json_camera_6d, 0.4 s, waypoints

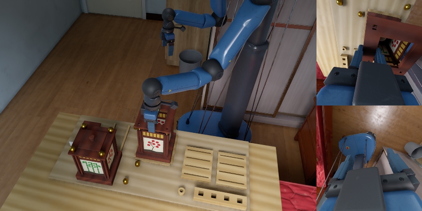R 56 -344 1682, 0 69 72, -32 -69 65, 94. L -23 87 1192, 0 69 72, 22 -71 67, 34. Base. Camera 1940, 0 -69 -72
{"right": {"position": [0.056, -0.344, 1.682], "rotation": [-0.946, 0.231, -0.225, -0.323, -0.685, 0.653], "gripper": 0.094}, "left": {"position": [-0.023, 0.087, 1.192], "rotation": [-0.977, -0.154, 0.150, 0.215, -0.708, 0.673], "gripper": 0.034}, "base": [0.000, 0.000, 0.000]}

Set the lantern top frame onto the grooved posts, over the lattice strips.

{"right": {"position": [0.057, -0.344, 1.682], "rotation": [-0.946, 0.231, -0.225, -0.323, -0.685, 0.653], "gripper": 0.094}, "left": {"position": [-0.022, 0.096, 1.201], "rotation": [-0.977, -0.154, 0.149, 0.215, -0.709, 0.671], "gripper": 0.000}, "base": [0.000, 0.000, -0.001]}
